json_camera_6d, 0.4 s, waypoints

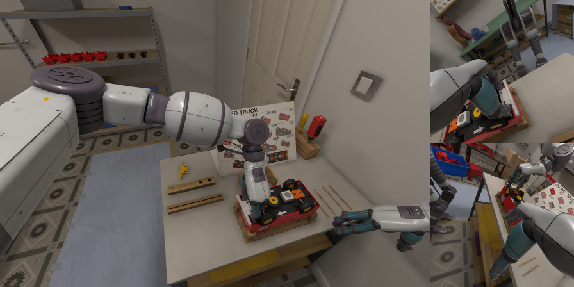R 458 280 510, 0 76 65, -93 -23 27, 119, tips 18 -19 150, 31 140 150, 6 143 153. L 116 211 581, -2 76 64, -27 -63 73, 30, tips 22 -21 153, 22 -88 155, 9 -55 79. Base. Camera 663, 0 -76 -66
{"right": {"position": [0.458, 0.280, 0.510], "rotation": [-0.359, 0.612, -0.705, -0.933, -0.234, 0.273], "gripper": 0.119, "thumb": [0.018, -0.019, 0.150], "index": [0.031, 0.140, 0.150], "middle": [0.006, 0.143, 0.153]}, "left": {"position": [0.116, 0.211, 0.581], "rotation": [-0.963, 0.158, -0.217, -0.268, -0.625, 0.733], "gripper": 0.030, "thumb": [0.022, -0.021, 0.153], "index": [0.022, -0.088, 0.155], "middle": [0.009, -0.055, 0.079]}, "base": [0.000, 0.000, 0.000]}

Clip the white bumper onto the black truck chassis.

{"right": {"position": [0.458, 0.279, 0.511], "rotation": [-0.359, 0.611, -0.705, -0.933, -0.234, 0.273], "gripper": 0.119, "thumb": [0.018, -0.019, 0.150], "index": [0.031, 0.141, 0.149], "middle": [0.006, 0.143, 0.153]}, "left": {"position": [0.116, 0.209, 0.579], "rotation": [-0.963, 0.158, -0.217, -0.268, -0.625, 0.733], "gripper": 0.015, "thumb": [0.022, -0.036, 0.151], "index": [0.024, -0.074, 0.152], "middle": [0.009, -0.055, 0.079]}, "base": [0.000, 0.000, 0.000]}
